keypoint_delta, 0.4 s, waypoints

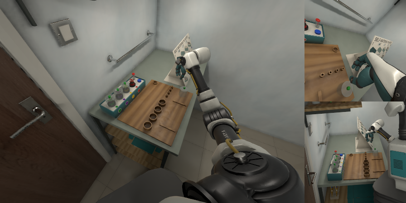R 192 455 646, -1 100 5, -27 -6 96, 24, tips 15 27 124, 24 66 126, 6 66 125, -10 40 66, -21 39 59. Base. Head -28 45. Camera 623, 2 74 67, 100 -2 0

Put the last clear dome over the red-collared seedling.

R499500501498500503500501495t500500500i500500500m500500500r500500500l500500500 B499501458
